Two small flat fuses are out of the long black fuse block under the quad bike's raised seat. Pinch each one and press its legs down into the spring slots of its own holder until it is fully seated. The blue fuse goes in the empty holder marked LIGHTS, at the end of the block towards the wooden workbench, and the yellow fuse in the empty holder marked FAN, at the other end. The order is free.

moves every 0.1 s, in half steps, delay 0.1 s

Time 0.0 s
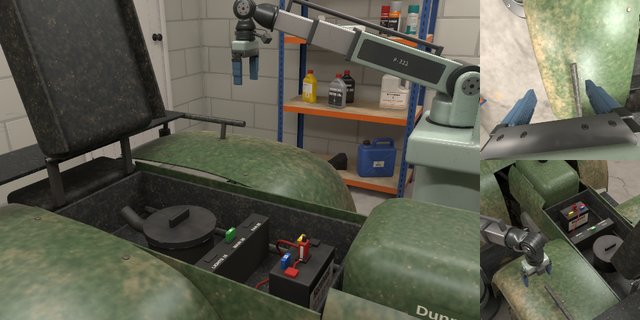C522 R502562580500600500449500414094e525512577

hold
R502504483500494500500
R507508458500488500500
R514514427500478500500
R520518404500472500500
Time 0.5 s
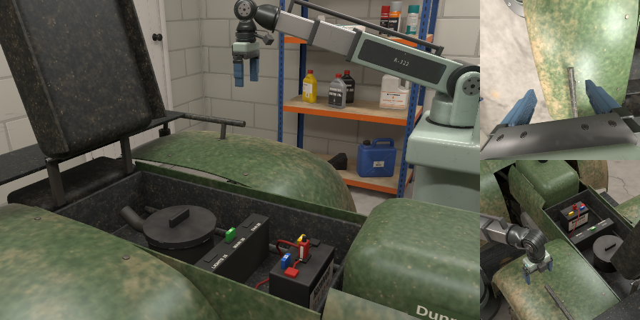C522 R503563575500600500454500411094e526513574

R520520392500468500500
R520522388500466500500
R520522388500466500500
R521522390498466501500
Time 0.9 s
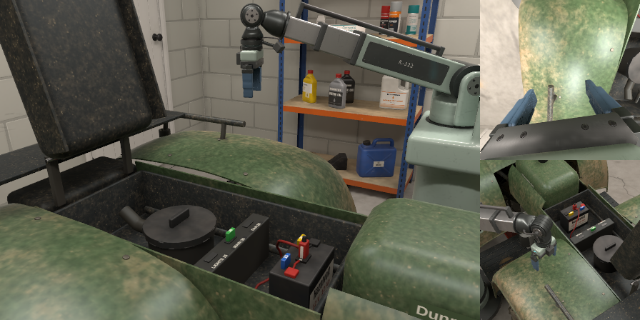C522 R507567553500600501475501403094e530516555

R520522392497466499500
R521524390499466498495
R519524390500468500500
R520524392498468501484
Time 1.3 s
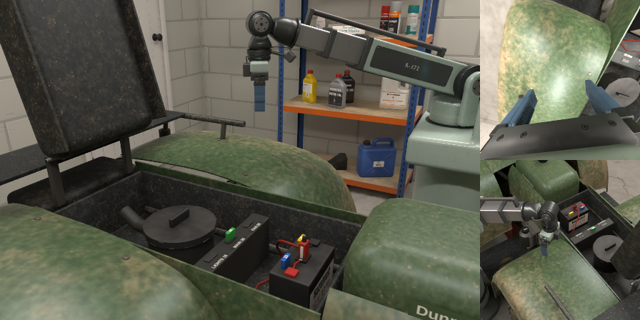C522 R512572530500600501500501400094e535521536

R519524395498468501500
R520526392499466498475
R520526392499466498500
R520526392498468501483
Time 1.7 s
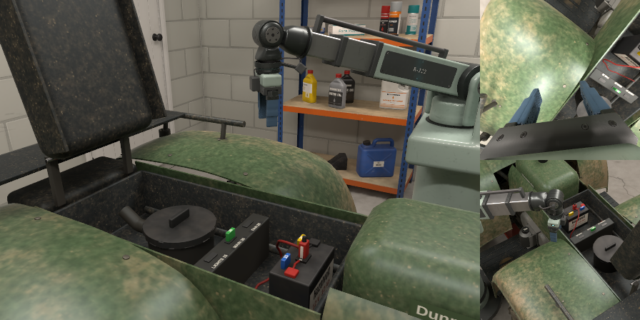C522 R516577507500600501523501403070e539525517

R519526390498468501500
R519526390500466500488
R518526393499466498500
R522528391499468498488
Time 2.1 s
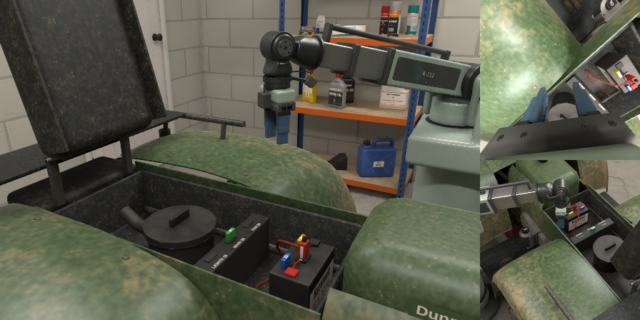C522 R520583485500600501546501411047e542530498

R519530395498468501500
R519534395498466501488
R519540398499468498500
R519546398499468498496
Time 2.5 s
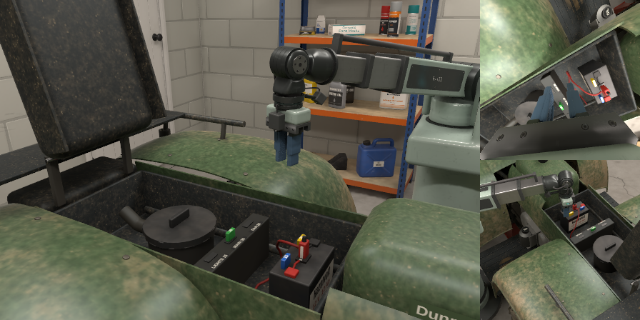C522 R525589463500600501566501424026e545535478

R518554400498466501500
R519556407498466501500
R515556417500472500500
R512550433500478500500
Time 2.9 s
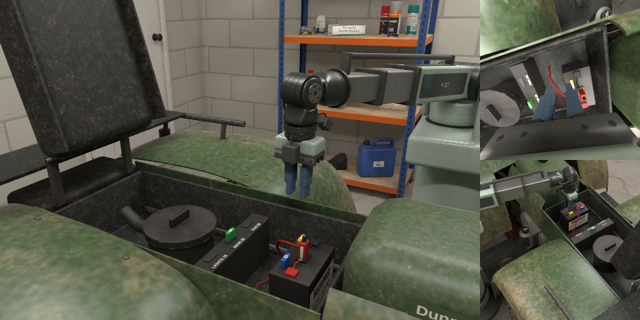C522 R528600443500600500581500442024e547544460

R510540450500486500500
R506528465
R503518480
R501506493497500499500
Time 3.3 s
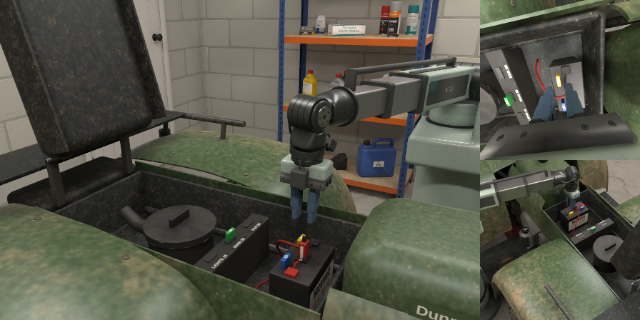C522 R530608433500600501586501449024e549552450

hold
R500500500
hold
R498508501
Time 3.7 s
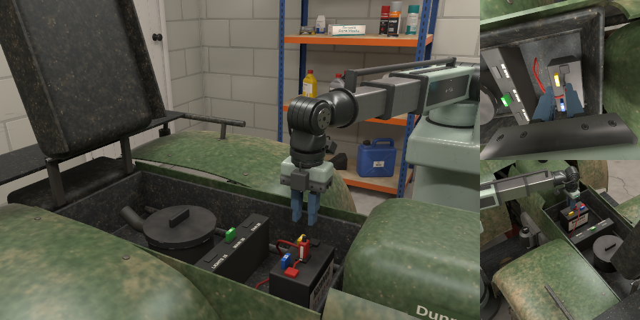C522 R530609432500600500586500449024e549552449

R496518505
R495534507
R495546507
R496550505
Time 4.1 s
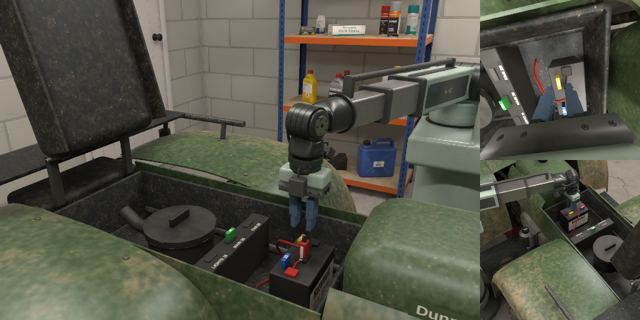C522 R529614433500600500586500449024e548555450

R498542501
R500532500
R500524500
R500514500
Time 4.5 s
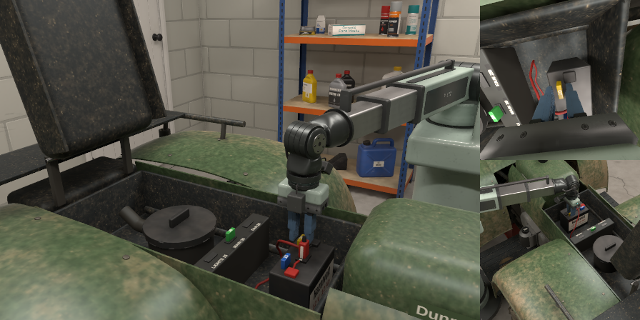C522 R529622434500600500586500449024e548563450

hold
hold
R500500500500500500476
hold
hold
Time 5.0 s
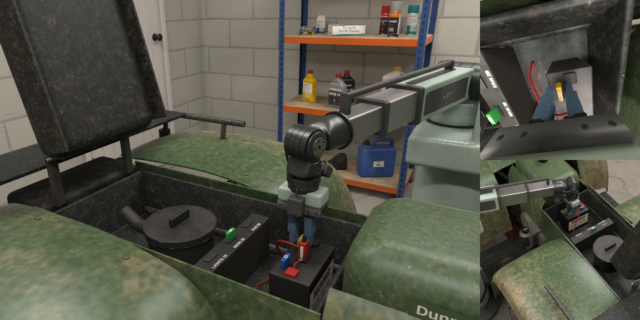C522 R529623434500600500586500449024e548565450

hold
hold
hold
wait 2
R500484500
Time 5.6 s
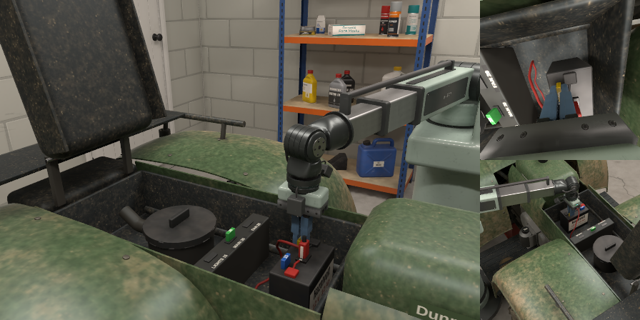C522 R529623434500600500586500449008e548565450

R498466501
R488448511
R475442525
R454460549
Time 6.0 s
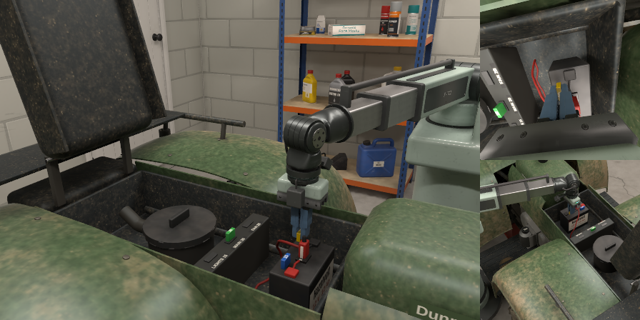C522 R528617434500600500586500449008e547559451

R434484568
R422502579
R421506578
R426506575503502501500
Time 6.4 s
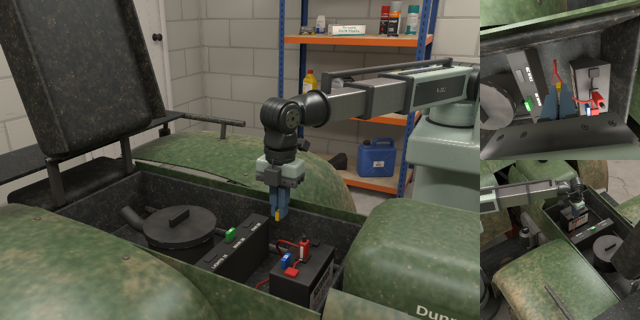C522 R516612447500600499586499449008e536555462

R437510565
R452520550
R466532534
R482534518
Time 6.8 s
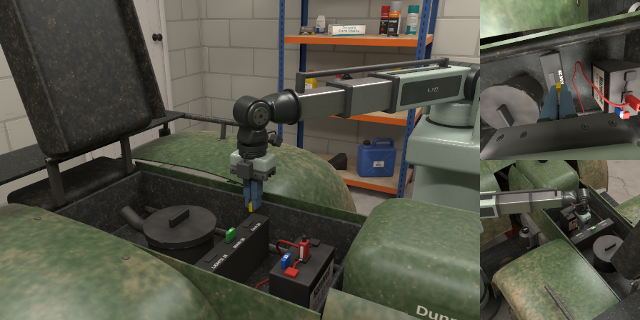C522 R503614460500600500586500448008e524557473

R492528506
R499516503
hold
R500500500
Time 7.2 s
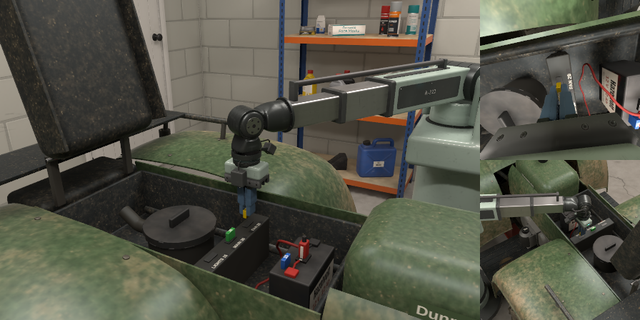C522 R500620462500600500586500448008e522562475

hold
R500502500
R500508500
R500516500
R499520498
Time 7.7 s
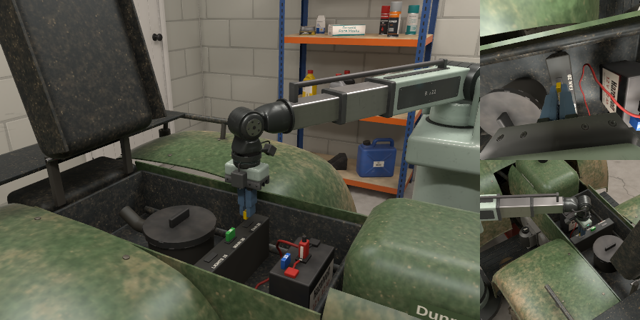C522 R500621463500600500586500448008e522563475

R499518498
R500514500
R500510500
R500512500
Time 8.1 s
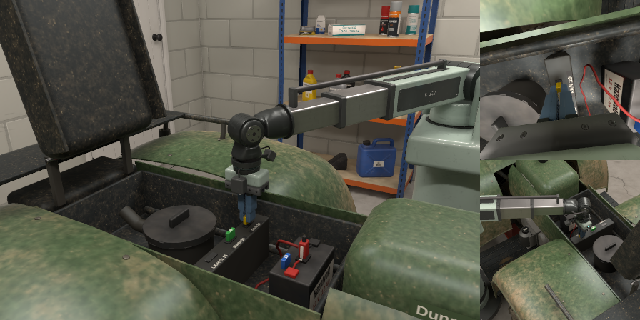C522 R500625462500600500586500448008e522566474

R500514500
R500518500
R500524500
R500524500
hold
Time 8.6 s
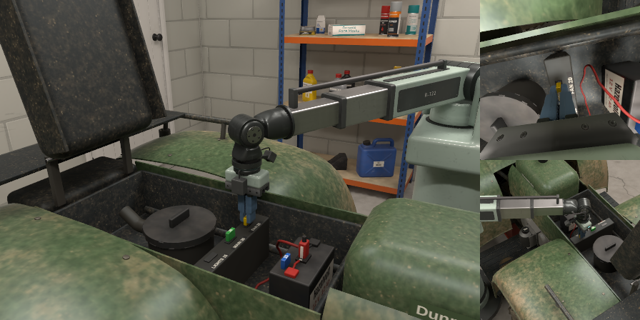C522 R500625462500600500586500448008e522567475

R500518500
R500512500
R500504500
R500498500
R500498500500500500500
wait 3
R500498500500500500516
R500500500
hold
hold
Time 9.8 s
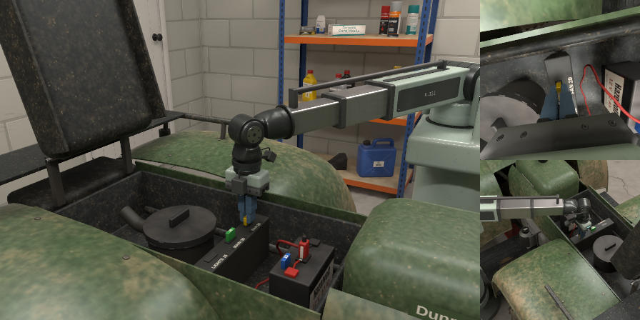C522 R500625462500600500586500448008e522567475

hold
hold
hold
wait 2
R500486500
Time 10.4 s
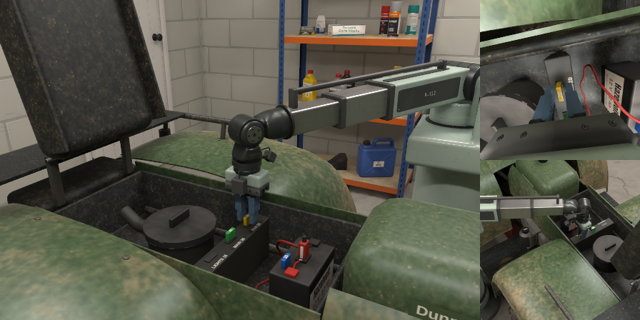C522 R500625462500600500586500448024e522566475

R499468498
R503448492
R507436483
R518440457500498500500
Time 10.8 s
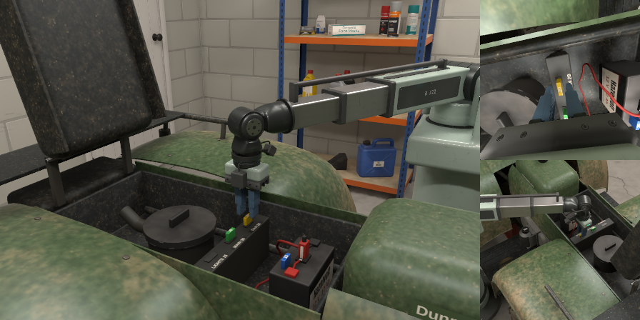C522 R500619462500600500586500448024e522561474

R528460429
R536478409
R537492406
R537498404
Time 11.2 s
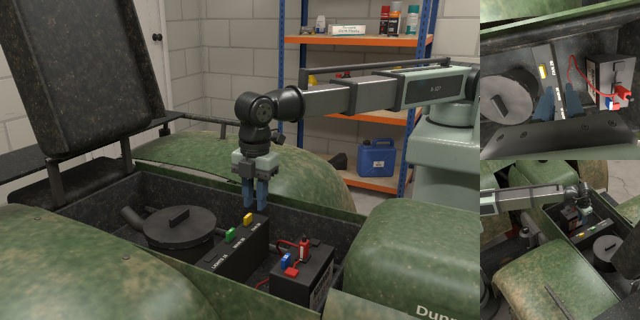C522 R506610449500600500586500449024e527553463

R537500404
R534500410500498500500
R531502418
R526504434
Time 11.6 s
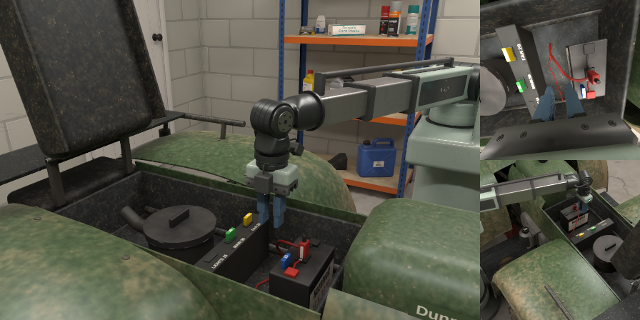C522 R513609430500600501586501449024e533553445

R520508449
R516508462
R510506472
R506504486
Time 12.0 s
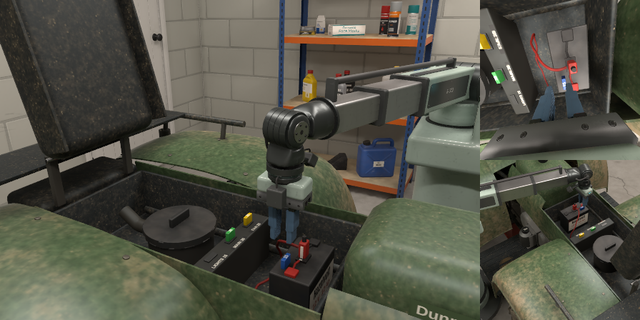C522 R518611418500600501586501450024e536554435

hold
hold
hold
hold
R500510500
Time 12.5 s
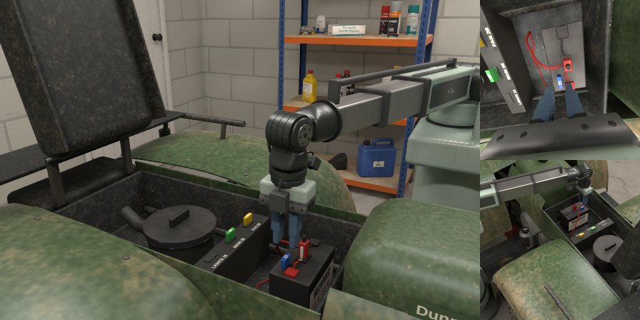C522 R519611416500600500586500450024e537554433

R501522502
R501534502500502500500
R501538502
R500538500
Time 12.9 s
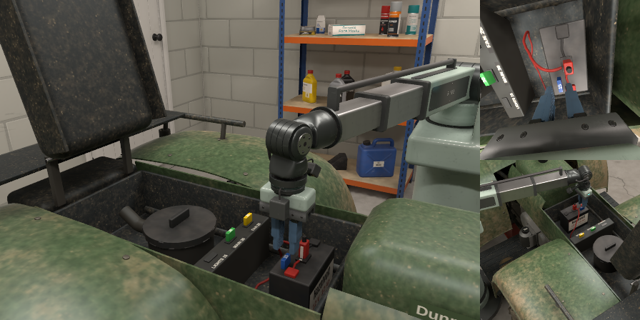C522 R519616417500600500586500449024e537558433

R500532500
R500524500
R500516500
hold
